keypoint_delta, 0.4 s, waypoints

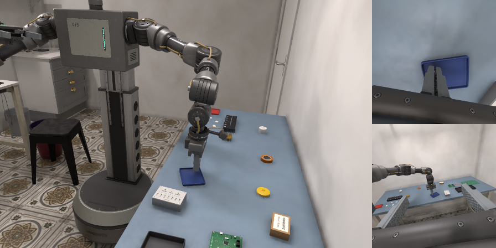R -591 110 993, 92 7 -39, -38 -11 -92, 110. L 59 521 794, 0 100 0, -22 0 -98, 3. Camera 549, 2 40 91, 100 -4 0

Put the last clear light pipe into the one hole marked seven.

R500500500 L498500502513500496486500503
